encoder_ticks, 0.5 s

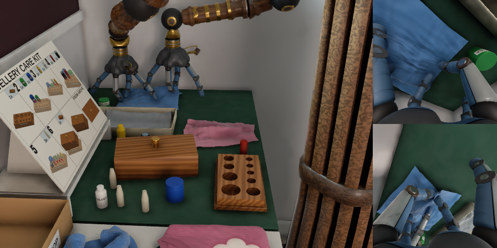R joints 6 54 -80 63 53 -81 -74, 708 78 52, 0 0 -100, -64 77 0, 0, tips 0 -12 174, 115 0 177, 0 8 173, -116 0 177. L joints 18 59 -79 36 62 -71 -30, 838 238 16, -1 1 -100, -65 76 1, 24, tips 0 25 176, 138 0 164, 0 -19 174, -138 0 163. Torso joints 505. Base. Camera -605 883 652, 75 -49 -44, -55 -83 -1
2119,2659,1138,2761,2651,1125,1206,0,0,-12,174,115,0,177,0,8,173,-116,0,177,2258,2716,1146,2454,2757,1240,1701,24,0,25,176,138,0,164,0,-19,174,-138,0,163,505,0,0,2048

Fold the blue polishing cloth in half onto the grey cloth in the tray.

2119,2659,1138,2760,2651,1125,1205,0,0,-3,169,115,0,177,0,-6,164,-116,0,177,2255,2715,1147,2449,2758,1246,1698,36,0,29,180,146,0,157,0,-27,179,-145,0,158,505,0,0,2048
